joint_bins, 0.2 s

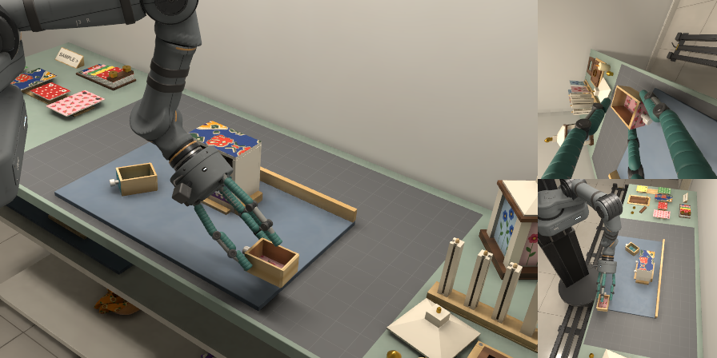R joints -69 67 73 122 63 -76 -116, 538 -16 105, 56 -58 -59, -83 -39 -40, 65. Torso joints 905. Base. Camera 307 -931 864, 21 81 -54, 98 -22 5

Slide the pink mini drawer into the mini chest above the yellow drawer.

145 151 123 152 65 91 124 111 128 128 128 128
